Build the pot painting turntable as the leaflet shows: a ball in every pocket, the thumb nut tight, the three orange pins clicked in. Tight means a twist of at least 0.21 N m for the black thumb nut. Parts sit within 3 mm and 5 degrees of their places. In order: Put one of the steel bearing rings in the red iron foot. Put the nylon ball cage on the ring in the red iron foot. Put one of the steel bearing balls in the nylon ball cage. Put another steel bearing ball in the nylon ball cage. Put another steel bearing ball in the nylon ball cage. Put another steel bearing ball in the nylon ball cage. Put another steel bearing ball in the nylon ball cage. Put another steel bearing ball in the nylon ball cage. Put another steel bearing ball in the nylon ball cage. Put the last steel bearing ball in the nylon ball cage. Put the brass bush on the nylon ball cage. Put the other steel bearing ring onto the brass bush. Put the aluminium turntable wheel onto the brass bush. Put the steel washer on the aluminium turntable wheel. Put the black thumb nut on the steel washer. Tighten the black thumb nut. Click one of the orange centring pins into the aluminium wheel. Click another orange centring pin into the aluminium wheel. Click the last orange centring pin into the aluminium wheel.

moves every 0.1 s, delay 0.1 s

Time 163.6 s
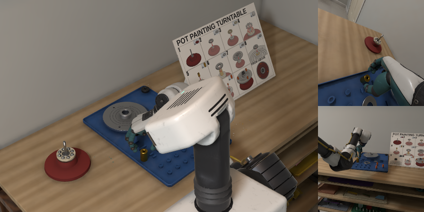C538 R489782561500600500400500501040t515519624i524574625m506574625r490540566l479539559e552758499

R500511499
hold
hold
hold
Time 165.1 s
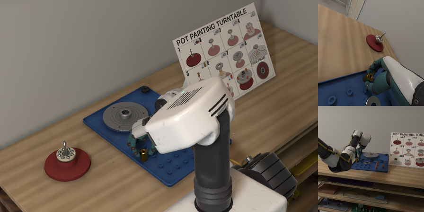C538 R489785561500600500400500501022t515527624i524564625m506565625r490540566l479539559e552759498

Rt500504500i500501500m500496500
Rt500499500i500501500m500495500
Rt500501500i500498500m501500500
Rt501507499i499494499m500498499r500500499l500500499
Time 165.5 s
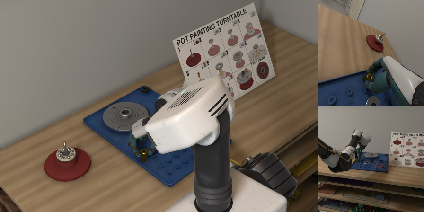C538 R489785561500600500400500501020t515528624i524563626m506562626r490540566l479539559e552759498

R500499498t501511497i499493498m500497498r500500497l501500497
Rt501510497i499495498
Rt501510497i499494498m500496498r500500497
Rt501511497i499493498m500495498r500500497l501500498
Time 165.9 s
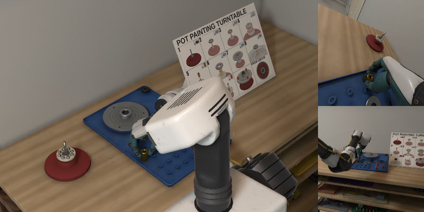C538 R489785561500600500400500501017t515529624i524562625m506562625r490540563l479539557e552759498

Rl500500498
R500498499t502512497r500500497l500500498
R500496499r500500497l500500498
R500485499t502513497l500501498
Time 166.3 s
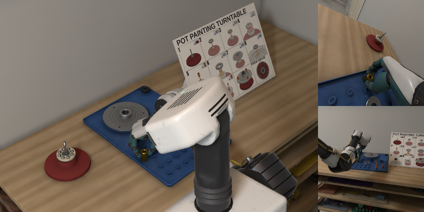C538 R489785561500600500400500501017t515530624i524561625m506561625r491540560l479539554e552759498

R499472499r500501497l500501498
R498456499500501500500t502514496i498492498m499494498l500501498
R494447498r499501498
R482446497500502500500t502516495i498491497m499493497r499501499l500501499
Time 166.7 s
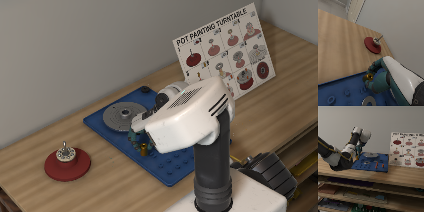C538 R488774561500600500400500502016t515530624i524561626m506561625r491541557l479540552e550756502

R467453495500503500500
R453467494500503500500r500502499l500501499
R444481493500503499500
R440492492500503499500
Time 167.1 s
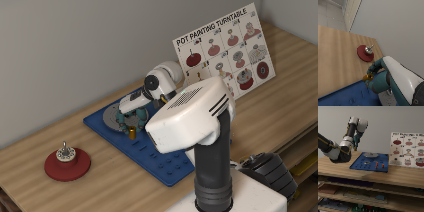C538 R475759560500600500400500506016t514530624i524561626m505561625r490542556l478541551e531750502

R438496492
R439497493501502500500
R439498493501503501500
R440498493501503501500
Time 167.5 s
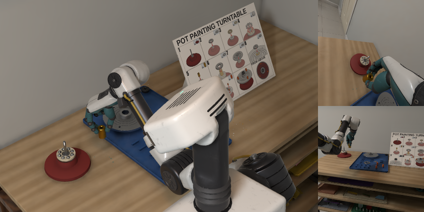C538 R451758557501600499400501509016t514530624i524561626m505561625r490543556l478542551e510741497

R444499493
R453498494501502500500
R466498495
R482498497
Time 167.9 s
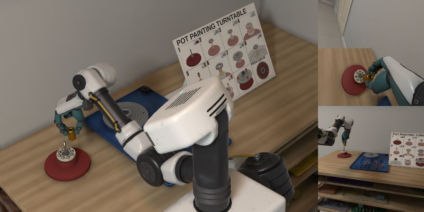C538 R429758555501600499401501512016t514530624i524561626m505561625r490543556l478542551e499729494

hold
hold
hold
hold
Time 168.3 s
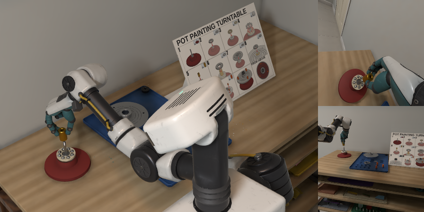C538 R427758555501600500401501512016t514530624i524561626m505561625r490543556l478542551e498728494

hold
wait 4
R501504500499500501500
R501511500498500502500
R501519500
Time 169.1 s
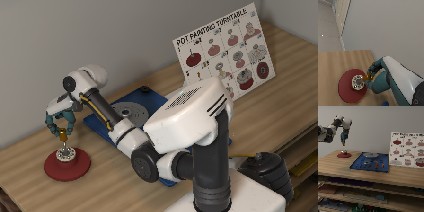C538 R428760555499600499401499512016t514530624i524561626m505561625r490543556l478542551e499729494

R500522499
R500523498
R500521498
R501517499
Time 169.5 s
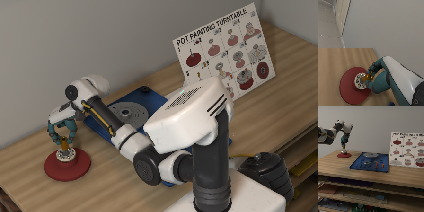C538 R427769555499600498401499512016t514530624i524561626m505561625r490543556l478542551e500732494

R501512499
R500506499
R500501498
hold
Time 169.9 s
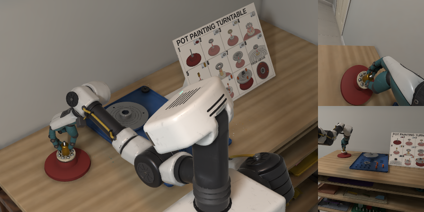C538 R428773555499600498401499512016t514530624i524561626m505561625r490543556l478542551e501732493

hold
hold
Rt501508498i499495498m500497499
Rt501500500i500499500m500499500
Rt500498500i500502500m500502500
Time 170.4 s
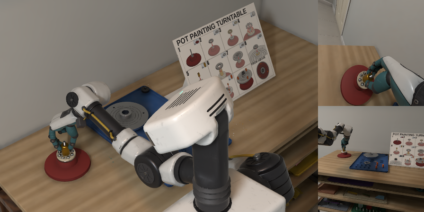C538 R428773555499600498401499512017t514530624i524562626m505561625r490543556l478542551e501733493

Rt500496500i500504500m500504500
Rt500490500i500513500m500512500r500499502l500499501
Rt500487500i500514500m500514500r500497503l501498505
Rt500492500i500510500m501511500r500498506l500499504
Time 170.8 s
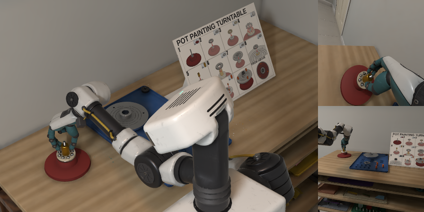C538 R427773555499600498401499512036t515521624i524573626m505571625r490542557l478541552e501733493

Rr500499504l501498504
Rl500499504
Rr500500502l501499504
Rr500500502l500501503
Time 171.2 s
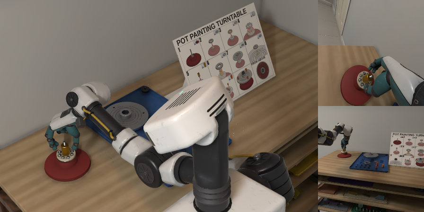C538 R427773555499600498401499512044t514517624i524576626m506577625r490541562l478539558e501733493

Rr500500502l501500502
R501494499r500500502l500500501
R500487499r500500502
R500478499r500500502
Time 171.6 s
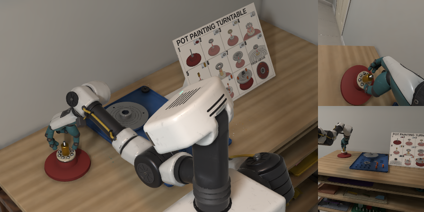C538 R427770556499600498401499512044t514517624i524576626m506577625r490540565l478539559e501732493

R500472498
R501472498
R500476498
R500483498
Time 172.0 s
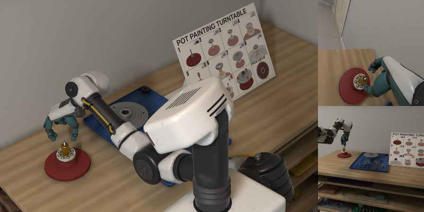C538 R428762555499600498401499512044t514517624i524576626m506577625r490541566l478539559e500730494

hold
hold
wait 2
Rt501497501i499504501m500495498
Rt500488501i496514501m499480488
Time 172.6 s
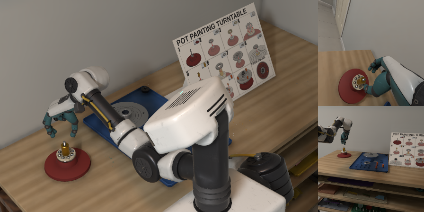C538 R427760555499600498401499512044t514517624i524576626m506576625r490541566l478539559e499729494

Rt500478501i493523500m499472472
Rt500475498i493523497m500473458
Rt501482497i495516496m501486463
Rm501495481
